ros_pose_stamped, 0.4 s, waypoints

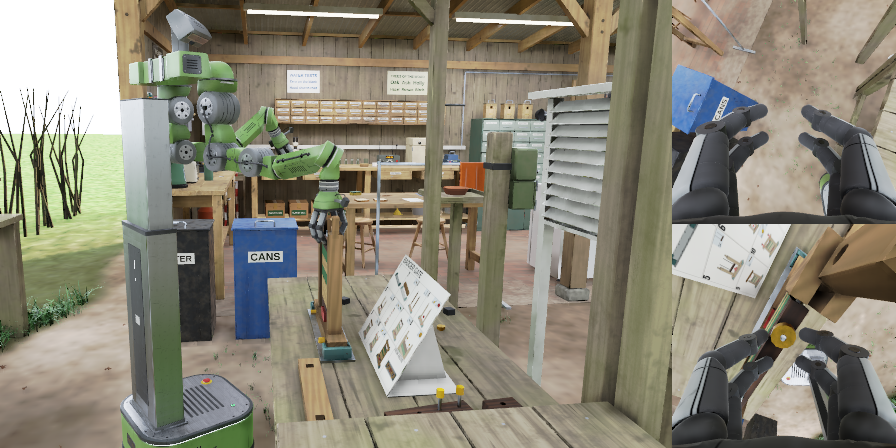R 207 -676 1027, 0 0 -100, -100 -5 0, 34, tips 18 -25 147, 18 25 147, -18 21 146, -18 -21 146. L 670 265 1208, 56 12 -82, -14 -96 -23, 37, tips 18 27 147, 18 -26 146, -18 -26 146, -18 26 146. Base. Camera -765 -1966 1364, 60 78 -18, 79 -61 1
right_pose: {position: {x: 0.2073, y: -0.6755, z: 1.0269}, orientation: {x: 0.723, y: -0.691, z: -0.001, w: 0.002}}
right_gripper: {position: 0.0338}
right_thumb: {thumb_x: 0.0180, thumb_y: -0.0248, thumb_z: 0.1472}
right_index: {index_x: 0.0184, index_y: 0.0250, index_z: 0.1472}
right_middle: {middle_x: -0.0184, middle_y: 0.0215, middle_z: 0.1463}
right_ring: {ring_x: -0.0184, ring_y: -0.0214, ring_z: 0.1463}
left_pose: {position: {x: 0.6705, y: 0.2651, z: 1.2084}, orientation: {x: -0.948, y: 0.102, z: -0.287, w: 0.093}}
left_gripper: {position: 0.0369}
left_thumb: {thumb_x: 0.0184, thumb_y: 0.0266, thumb_z: 0.1470}
left_index: {index_x: 0.0184, index_y: -0.0263, index_z: 0.1463}
left_middle: {middle_x: -0.0184, middle_y: -0.0262, middle_z: 0.1463}
left_ring: {ring_x: -0.0184, ring_y: 0.0262, ring_z: 0.1465}
base: {forward: 0.0000, left: 0.0000, turn_left: 0.000}

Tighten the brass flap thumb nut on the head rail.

right_pose: {position: {x: 0.2050, y: -0.6759, z: 1.0269}, orientation: {x: 0.778, y: -0.628, z: -0.001, w: 0.002}}
right_gripper: {position: 0.0333}
right_thumb: {thumb_x: 0.0180, thumb_y: -0.0245, thumb_z: 0.1462}
right_index: {index_x: 0.0184, index_y: 0.0247, index_z: 0.1462}
right_middle: {middle_x: -0.0184, middle_y: 0.0241, middle_z: 0.1460}
right_ring: {ring_x: -0.0184, ring_y: -0.0235, ring_z: 0.1460}
left_pose: {position: {x: 0.6704, y: 0.2649, z: 1.2085}, orientation: {x: -0.948, y: 0.102, z: -0.287, w: 0.092}}
left_gripper: {position: 0.0367}
left_thumb: {thumb_x: 0.0184, thumb_y: 0.0260, thumb_z: 0.1467}
left_index: {index_x: 0.0184, index_y: -0.0256, index_z: 0.1465}
left_middle: {middle_x: -0.0184, middle_y: -0.0257, middle_z: 0.1458}
left_ring: {ring_x: -0.0184, ring_y: 0.0264, ring_z: 0.1463}
base: {forward: 0.0000, left: -0.0003, turn_left: 0.000}
